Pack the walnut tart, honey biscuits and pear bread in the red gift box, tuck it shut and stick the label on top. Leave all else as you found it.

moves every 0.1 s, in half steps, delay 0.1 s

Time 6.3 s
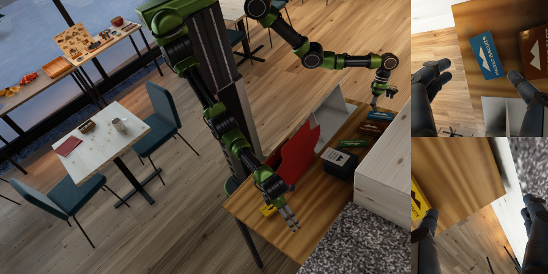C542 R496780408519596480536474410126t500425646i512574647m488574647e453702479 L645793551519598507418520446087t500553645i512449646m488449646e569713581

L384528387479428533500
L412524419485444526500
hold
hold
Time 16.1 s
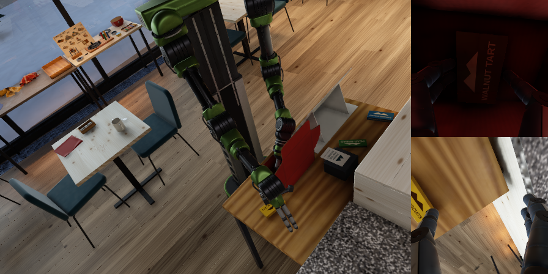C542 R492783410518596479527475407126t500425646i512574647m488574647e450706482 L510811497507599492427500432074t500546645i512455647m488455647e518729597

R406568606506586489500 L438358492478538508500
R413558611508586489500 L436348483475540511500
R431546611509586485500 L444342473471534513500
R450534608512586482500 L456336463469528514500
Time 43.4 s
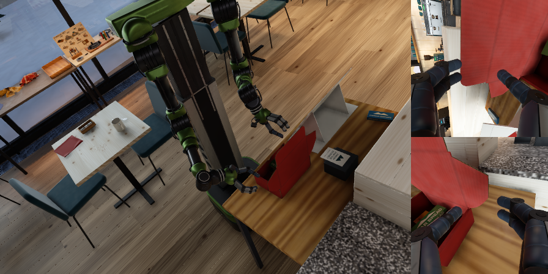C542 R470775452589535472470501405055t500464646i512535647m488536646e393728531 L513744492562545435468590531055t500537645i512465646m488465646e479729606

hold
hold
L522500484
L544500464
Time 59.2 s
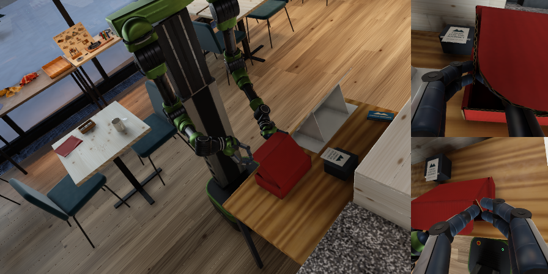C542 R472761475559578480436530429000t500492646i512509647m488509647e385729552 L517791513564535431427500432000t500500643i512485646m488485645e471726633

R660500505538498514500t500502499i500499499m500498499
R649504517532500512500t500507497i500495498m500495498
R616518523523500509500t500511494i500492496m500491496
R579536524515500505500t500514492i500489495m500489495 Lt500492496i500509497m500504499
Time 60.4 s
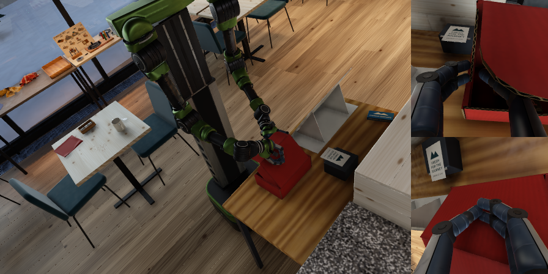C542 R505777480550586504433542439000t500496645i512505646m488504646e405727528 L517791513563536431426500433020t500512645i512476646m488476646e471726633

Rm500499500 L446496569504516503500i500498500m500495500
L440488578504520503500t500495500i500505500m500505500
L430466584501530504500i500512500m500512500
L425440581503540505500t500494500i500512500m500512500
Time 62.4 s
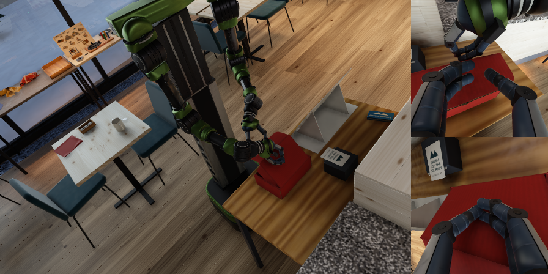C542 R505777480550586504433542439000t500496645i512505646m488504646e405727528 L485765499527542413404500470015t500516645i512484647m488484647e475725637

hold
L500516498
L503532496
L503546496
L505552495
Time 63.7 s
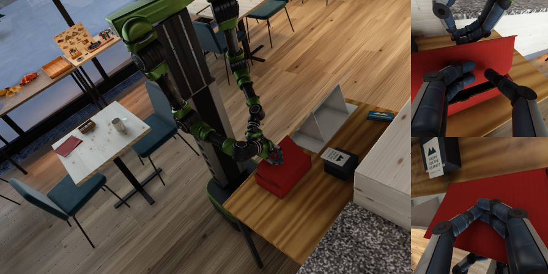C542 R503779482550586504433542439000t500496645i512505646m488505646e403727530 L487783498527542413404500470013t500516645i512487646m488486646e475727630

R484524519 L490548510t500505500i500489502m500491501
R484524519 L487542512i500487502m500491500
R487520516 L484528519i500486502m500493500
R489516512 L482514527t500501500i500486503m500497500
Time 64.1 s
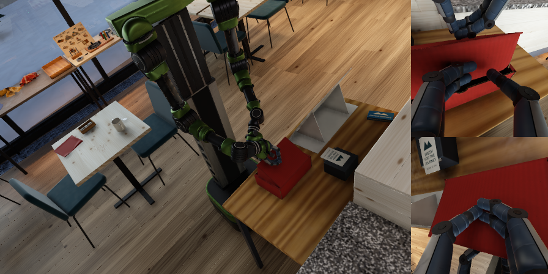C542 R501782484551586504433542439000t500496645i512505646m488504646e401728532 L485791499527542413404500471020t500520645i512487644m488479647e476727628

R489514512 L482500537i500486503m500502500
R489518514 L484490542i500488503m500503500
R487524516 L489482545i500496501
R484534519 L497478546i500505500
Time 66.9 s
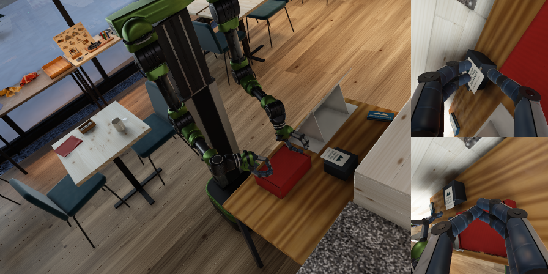C542 R489767458573567486436560452000t500496645i512505646m488504646e396729533 L536783495561552440445582516025t500521645i512480647m488479646e480729607

R500498502t500502499m500498499 L604530533568478454500
Rm500499499 L580568520552484472500
L554596505536490491500
Rm500499499 L529588496
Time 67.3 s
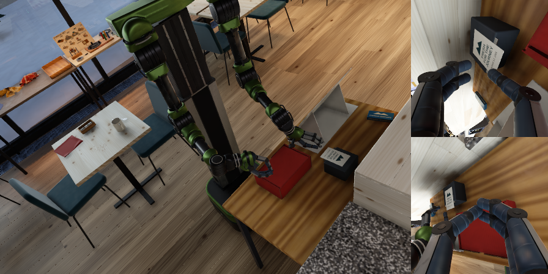C542 R489767458573567486436560452000t500496645i512505646m488505646e396729533 L552788498578552464462584538025t500521645i512480647m488479646e485728593

L513556496509498506500
hold
hold
hold
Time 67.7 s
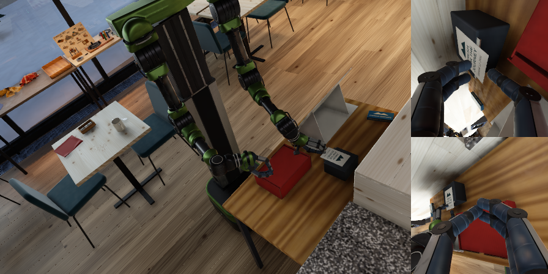C542 R489767458573567486436560452000t500496645i512505646m488505646e396729533 L554798498577555468460581543025t500521645i512480647m488479646e488726585

Rm500498500
L502500500
L511504496
L520508492
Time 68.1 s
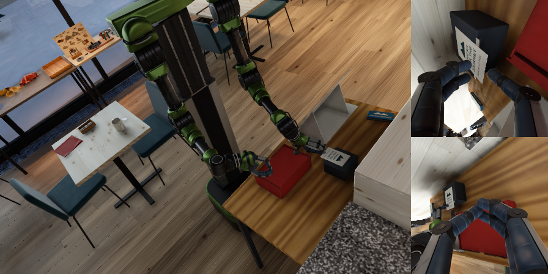C542 R489767458573567486436560452000t500496645i512505646m488505646e396729533 L555798498577555468459581543025t500521645i512480647m488479646e488726585

L529512489
L531512490t500496500i500505500m500504500
L522508494t500495500m500505500
L510504500t500495500i500506500
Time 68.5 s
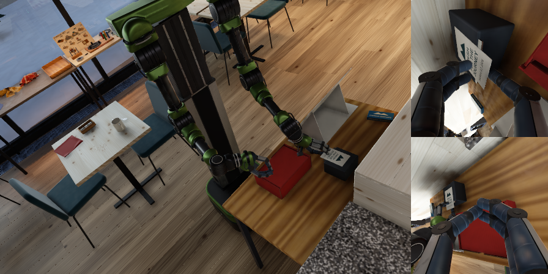C542 R489767458573567486436560452000t500496645i512505646m488504646e396729533 L559800496577555468460581543022t500520645i512481647m488481647e490725581

L501500506t500495500i500506500m500505500
L495498507t500495500i500506500m500505500
L494498509t500495500i500506500m500505500
L493498507t500495500i500506500m500505500
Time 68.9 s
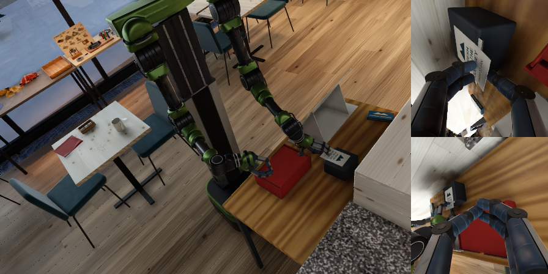C542 R489767458573567486436560452000t500496645i512505646m488504646e396729533 L559800496577555468459581543009t500514645i512488647m488486647e491724581

Lt500495500i500506500m500505500
Lt500495500i500501499m500505500
L497500504t500494500i500501499m500505500
Lt500498499i500504498m500501500
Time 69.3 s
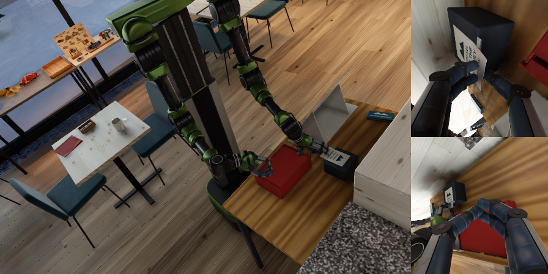C542 R489767458573567486436560452000t500496645i512505646m488504646e396729533 L559800497577555468459581543002t500509646i512489648m488492647e491725581

Lt500496498i500508498m500502499
Lt500494496i500511496m500504497
Lt500491496i500511496m500506497
Li500511496m500505498
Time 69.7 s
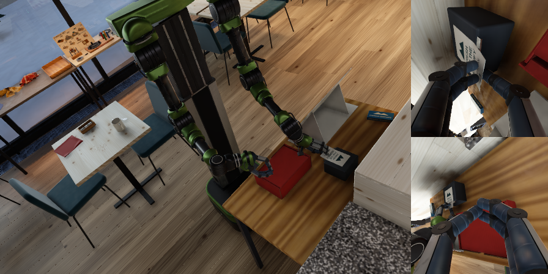C542 R489767458573567486436560452000t500496645i512505646m488504646e396729533 L559800497577555468460581543000t500508645i512490648m488493646e491725582

hold
Lt500493497
hold
hold
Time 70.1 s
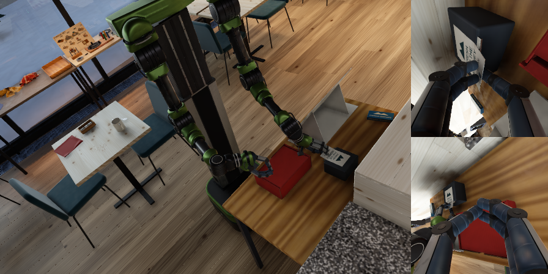C542 R489767458573567486436560452000t500496645i512505646m488504646e396729533 L559800497577555468460581543000t500507645i512490648m488493646e491725582

hold
hold
Li500511496
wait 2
L500486502
L502468498
L505450497
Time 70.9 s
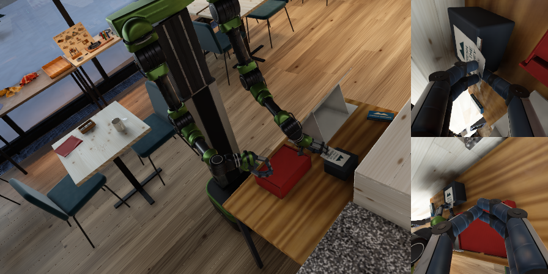C542 R489767458573567486436560452000t500496645i512505646m488504646e396729533 L559800497577555468460581543000t500507645i512490648m488493646e491725582

L505438497
L505432495t500497498i500506497m500503498
L505430493
L506428491498498498500i500504498m500504498
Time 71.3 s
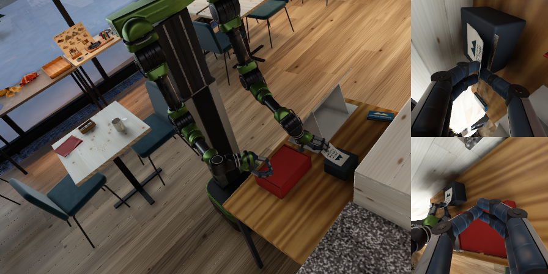C542 R489767458573567486436560452000t500496645i512505646m488504646e396729533 L559792496577556468459581543000t500507645i512494647m488493646e490725583

L502428490499496494500
L476432487498494487500
L442442484496490481500
L399464486494490478500
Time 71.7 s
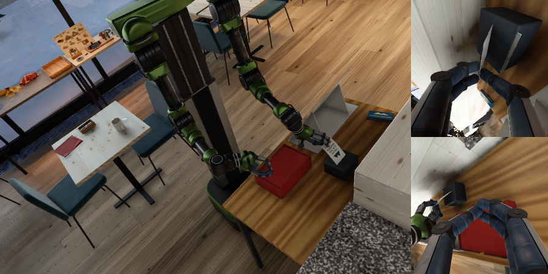C542 R489767458573567486436560452000t500496645i512505646m488504646e396729533 L560781494578554469461582542000t500507644i512494646m488493646e490725583

L363486489492492480500
L342502493489496482500
L333514500489500486500
L330518505486504487500t500495498m500505498
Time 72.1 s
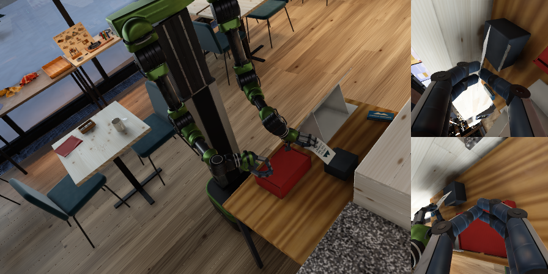C542 R489767458573567486436560452000t500496645i512505646m488504646e396729533 L542777492585544471468587537000t500507644i512494646m488493646e483726586

L329518509484508489500i500505498
L330516513478512488500t500494498m500506498
L330512515470514486500
L360508515472514488500
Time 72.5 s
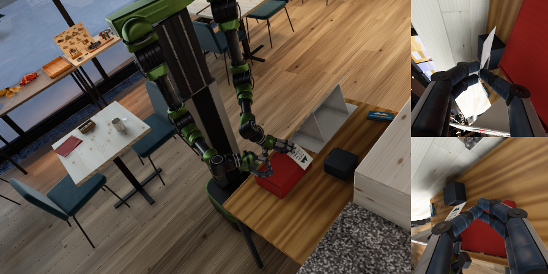C542 R489767458573567486436560452000t500496645i512505646m488504646e396729533 L519779492587537467474591532000t500507644i512494646m488493646e478728591

L410504513i500506498
hold
L485500503496502499500
Lt500496498i500504498m500504498
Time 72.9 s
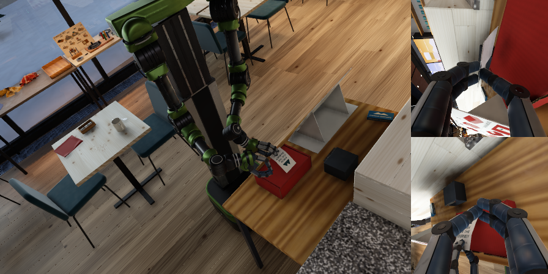C542 R489767458573567486436560452000t500496645i512505646m488504646e396729533 L499780494586526457481596521000t500507645i512494647m488493646e475728596

hold
L500498502
hold
hold
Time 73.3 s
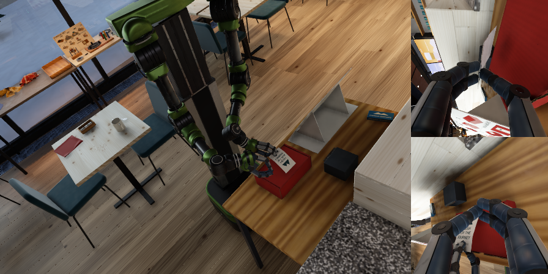C542 R489767458573567486436560452000t500496645i512505646m488504646e396729533 L498780494586526456481596521000t500507645i512494647m488493646e475728596

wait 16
Lt500497499
hold
hold
hold
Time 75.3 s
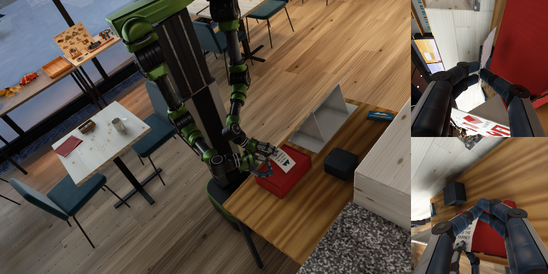C542 R489767458573567486436560452000t500496645i512505646m488504646e396729533 L498780494586526456481596521000t500507645i512494647m488493646e475728596

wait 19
Li500503499m500505498
hold
hold
hold
hold
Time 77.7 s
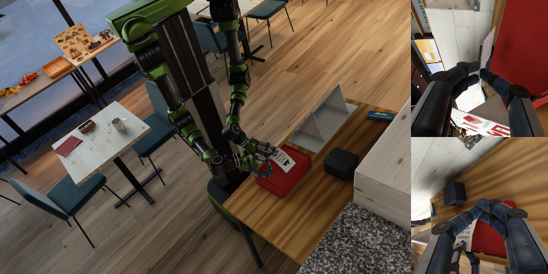C542 R489767458573567486436560452000t500496645i512505646m488504646e396729533 L498780494586526456481596521000t500507645i512493647m488494646e475728596

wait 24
L499514504496500497500
L497530504495500495500
L495542507496500497500
R503502505502498502500 L492544509503500505500
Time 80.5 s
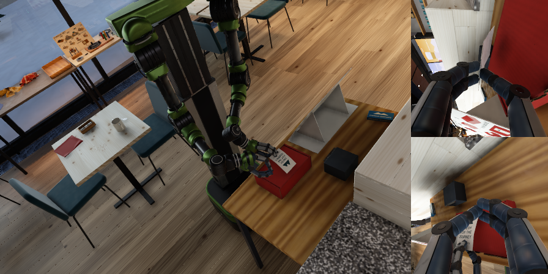C542 R489767458573567486436560452000t500496645i512505646m488504646e396729533 L498783494587524456483597519000t500507645i512493647m488494646e475728596

R519520518506490509500 L491540513514500513500
R540542532515480517500 L491534513524500523500
R557562544520472522500 L494528511531500529500
R564570549524466525500 L495524507536500534500
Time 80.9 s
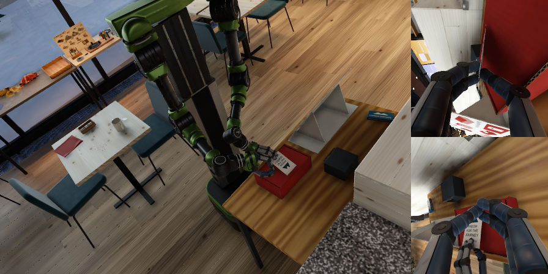C542 R491769460571570491436559451000t500496645i512505646m488504646e397728531 L497789495585530458478595524000t500507645i512493647m488494646e475728594

R565574552526464525500 L499520504538500536500
R565574552526464525500 L500514502538500536500t500498499m500503498
R562572549524468525500 L500508500535500531500t500499500i500501500m500501500
R552566545518472522500 L502504498529500528500t500501500i500499500m500499500
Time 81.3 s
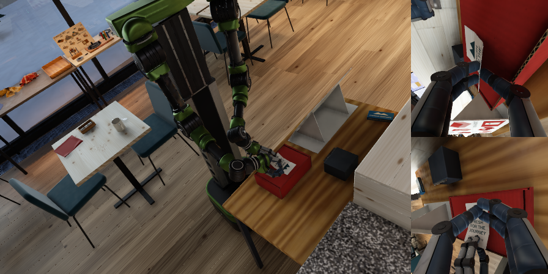C542 R502783468559579515438557447000t500496645i512505646m488504646e407724519 L497793496577555467461581543000t500508645i512493647m488494645e475728591

R540558536513482515500 L502500498524500523500t500502500i500498500m500497500
R527550530 L505496497519500518500t500504500i500496500m500496500
R518546522 L505494497517500516500t500505500i500495500m500495500
R513542517500498502500 L503492496515500515500t500508501i500493500m500494501
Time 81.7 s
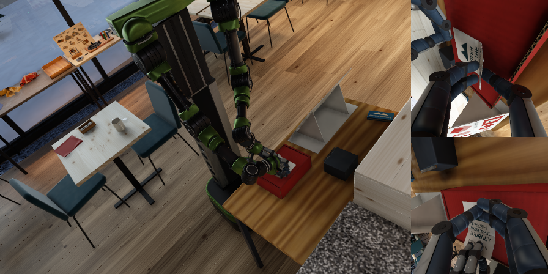C542 R508792474551582526439556445000t500496645i512505646m488504646e418718509 L497794496569568475452569553002t500510645i512491647m488491646e476726585

R508530512 L502494498517500516500t500508501m500495501
L502496500517500516500t500507500
L500498502517500516500m500497501
L499498506517500516500m500498500
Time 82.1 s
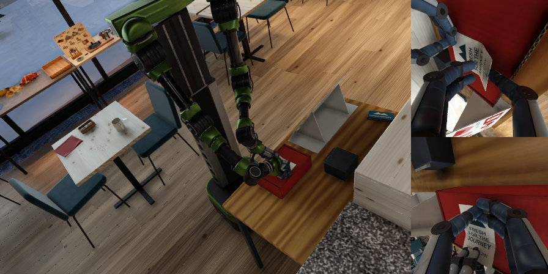C542 R510796475550582527439556444000t500495645i512504646m488501644e422715506 L497793495563575481446560559016t500519646i512485647m488486646e477725581

R501508506m500503501 L497498505517500516500
Rt500503499 L496498507515500515500
Rm500504502 L497498505516500513500
Rt500502499m500504502 L497498505514498513500t500500499
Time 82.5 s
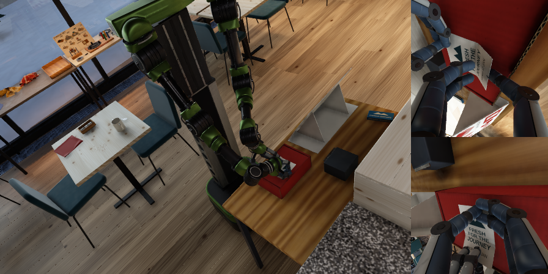C542 R510796475550582527439556444000t500495645i512503645m488500644e422715506 L497793495557581487442551564018t500519645i512484647m488484646e478724577

L495498507514500513500t500499500
Rm500505502 L495498507514500513500
Rt500502499 L497498505514500513500
L501500504514500513500t500499500
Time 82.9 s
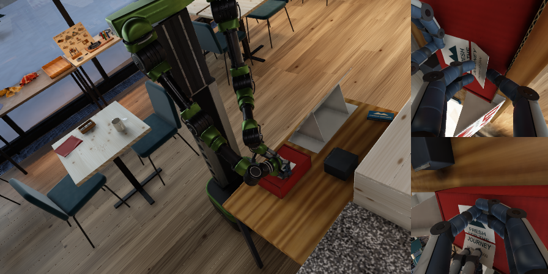C542 R510796475550582527439556444000t500494645i512503645m488500644e423715506 L496793496552585493439543567017t500518645i512484647m488484646e478722573

L502500502514500513500t500498500
L500500502512500511500
Rt500501499m500505502 L500500502509500508500
hold
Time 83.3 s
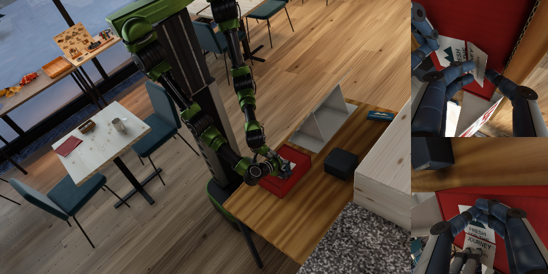C542 R510796475550582527439556444000t500494645i512503645m488501644e423715506 L496794497546589500437533570015t500517645i512484647m488484646e480721569

hold
hold
hold
L499500504
Rt500501500m500506503 L497500505
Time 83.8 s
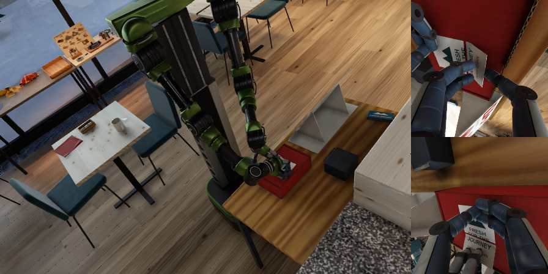C542 R510796475550582527438556444000t500494644i512503645m488501643e423715506 L496794497545589501436531570015t500516645i512484647m488484646e480720568

L495500507
L494500509
Rm500506502
Rt500501499
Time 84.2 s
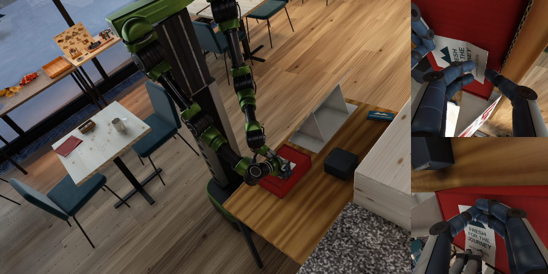C542 R510796475550582527438556444000t500494645i512503645m488501643e423715506 L495794497545589501436531570015t500516645i512484647m488484646e480721569

hold
L500498502
Rm500506503
hold
Rm500507503 L499498504
Rt500501500 L496498520494498499500
R499504506t500501500 L494494540487498495500t500505500i500496499m500496500
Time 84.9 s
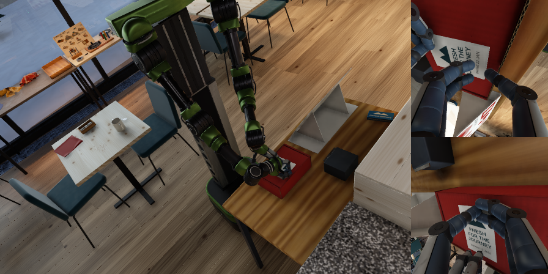C542 R510796475550582527438556444000t500493644i512503645m488501643e423715506 L495794498545589501436531570015t500516645i512484647m488484646e479721569

R499488504t500500499 L500486561479498494500t500513500i500487499m500487500
R500472510t500500499 L514476576475500493500t500521500i500479499m500480500
R498472530501496506500 L526464587473502495500t500525500i500474500m500474500
R495478556499494514500 L535452592473502495500t500527500i500472500m500472500
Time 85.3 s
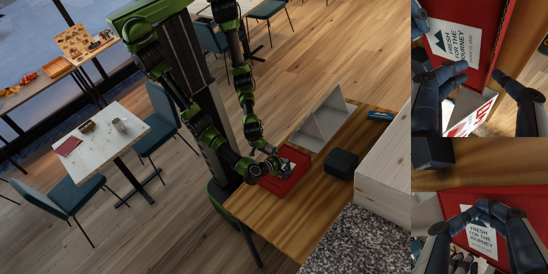C542 R510794475550582527438555444000t500493643i512503646m488506645e422716507 L495792506547588492437540566044t500531645i512470646m488471647e479726582

R491492576500490520500t500505498i500496498m500497498 L534444594475504493500t500528500i500472500m500471500
R490502582500490522500t500511495i500492496m500491496 L535436592477504493500t500524500i500476500m500472499
R494518562498492518500t500512495i500491496m500490496 L531432590479504492500t500520501i500478500m500478500
R497532536t500504499i500497499m500496499 L528428587479502492500i500485500m500486500
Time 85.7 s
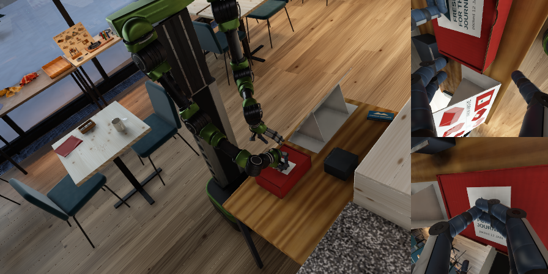C542 R509793486540587529436549441000t500496642i512502645m488504644e418720515 L501783520549585479439550561109t500563646i512438647m488436647e479729604

R497530516t500497502i500502501m500502502 L524424584481502492500t500509499
R499516506m500502501 L521426580481502492500i500497500m500498500
R497492504 L513444558
R492476509 L508468534493500495500
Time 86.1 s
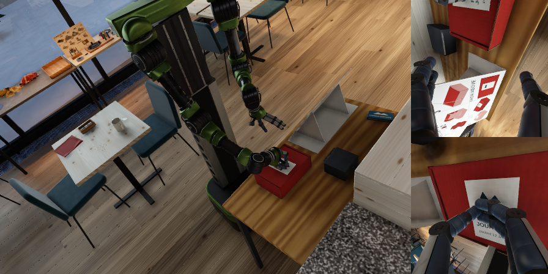C542 R509796489537588529435547440000t500494644i512502645m488503644e419720516 L505772532552580470442558556126t500574646i512426647m488426647e478728622

R466476536 L503486515
R443484560
R443508560m500499500
R461524541t500505497i500496498m500495498
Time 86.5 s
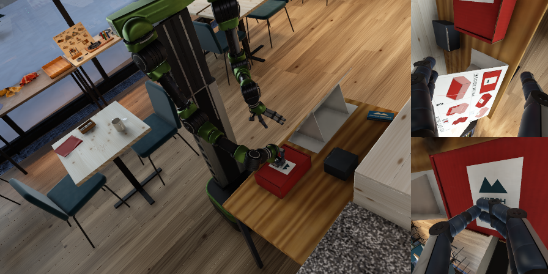C542 R504794494537589529435546440000t500494644i512504646m488505645e414723521 L506769535553579469443561555126t500575645i512426647m488426647e477728627

R482526519t500510494i500492496m500491496
Rt500509496i500493497m500492497
Rt500502500i500499500m500498500
Rt500498502i500502501m500502502
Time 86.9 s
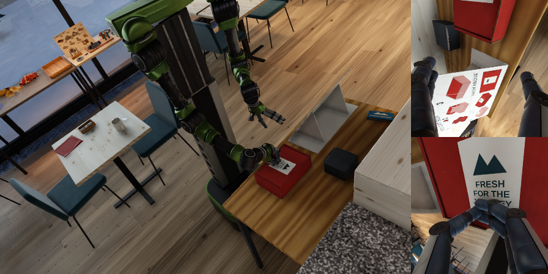C542 R501797497537588529435547440000t500496642i512502645m488502644e409725526 L505769535553579469443561555126t500575645i512426647m488426647e477728627

Rt500499501
Rm500503501
R500502502
R498480502500502500500
R494456499502502500500t500499500i500503502m500504502
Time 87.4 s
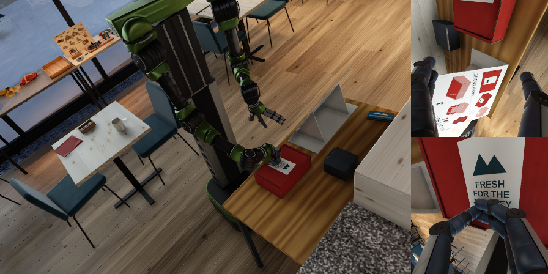C542 R501797497537588529435547440000t500494644i512502645m488502644e409725526 L505769535553579469443561555126t500575645i512426647m488426647e477728627

R478434489t500483506i500518506m500518506
R455424481502500498500t500455508i500545507m500538507
R430426472503500496500t500436502i500565500m500557503
R410430468t500447496m500550499
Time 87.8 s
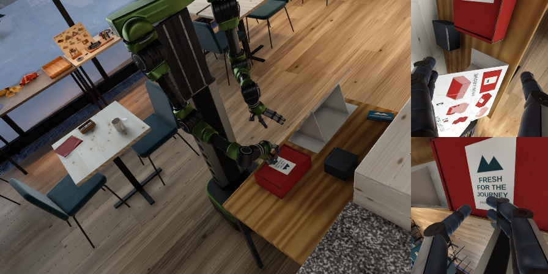C542 R497788496537588529435547441044t500467652i512529653m488527652e406727528 L506769535553579469443561555126t500575645i512426647m488426647e477728627

R400434468t500467493i500533494m500538494
R394436471t500487495i500514496
R390438478
R389438484t500500499
